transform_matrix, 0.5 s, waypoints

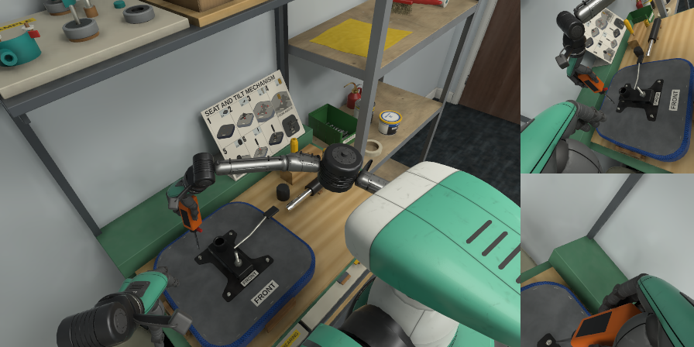R 617 132 299, -3 -2 -100, 96 28 -3, 35, tips 17 18 124, 23 68 126, 4 68 125, -12 68 122, -28 86 110. L 344 338 419, 1 0 -100, -70 71 -1, 96, tips 15 12 123, 21 -106 124, 4 -106 125, -13 -107 122, -28 -104 102. Base. Camera -8 368 1027, 55 -46 -69, -69 -72 -8
right matrix: -0.280 0.960 -0.025 0.617 0.960 0.280 -0.018 0.132 -0.010 -0.029 -1.000 0.299; gripper: 0.035; thumb: 0.017 0.018 0.124; index: 0.023 0.068 0.126; middle: 0.004 0.068 0.125; ring: -0.012 0.068 0.122; little: -0.028 0.086 0.110
left matrix: -0.712 -0.702 0.009 0.344 -0.703 0.712 -0.003 0.338 -0.004 -0.009 -1.000 0.419; gripper: 0.096; thumb: 0.015 0.012 0.123; index: 0.021 -0.106 0.124; middle: 0.004 -0.106 0.125; ring: -0.013 -0.107 0.122; little: -0.028 -0.104 0.102
base: 0.000 0.000 0.000

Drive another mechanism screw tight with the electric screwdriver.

right matrix: -0.176 0.984 -0.019 0.618 0.984 0.175 -0.014 0.156 -0.011 -0.021 -1.000 0.277; gripper: 0.020; thumb: 0.016 0.067 0.103; index: 0.020 0.040 0.114; middle: 0.005 0.054 0.119; ring: -0.011 0.058 0.119; little: -0.028 0.088 0.109
left matrix: -0.712 -0.702 0.009 0.343 -0.702 0.712 -0.003 0.338 -0.004 -0.009 -1.000 0.418
